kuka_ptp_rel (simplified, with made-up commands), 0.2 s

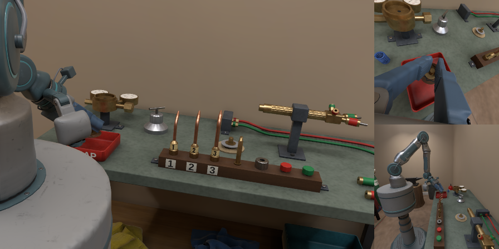R joints -4 43 141 -124 54 5, 458 -137 68, 45 -64 -63, -82 -57 0, 11. Torso joints 247. Camera -398 -164 404, 91 -22 -36, -20 -98 9

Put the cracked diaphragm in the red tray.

PTP_REL {A1 0.18, A2 0.07, A3 -0.16, A4 -0.11, A5 -0.05, A6 -0.11}
GRIP(7.5)
